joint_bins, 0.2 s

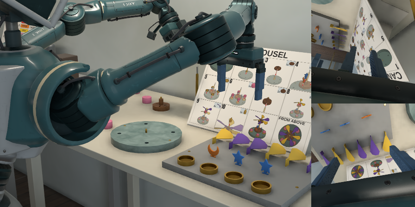R joints 130 45 -122 81 -63 93 -151, 505 -309 178, 0 0 -100, 0 100 0, 110. L joints 116 3 -124 34 -20 73 -56, 636 -4 216, 12 -58 -80, 98 21 -1, 30. Torso joints 263. Base. Camera -432 -1010 496, 64 71 -29, 74 -67 -1

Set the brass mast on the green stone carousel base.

128 128 128 128 128 128 128 255 123 138 121 138 123 79 164 70 128 128 128 128
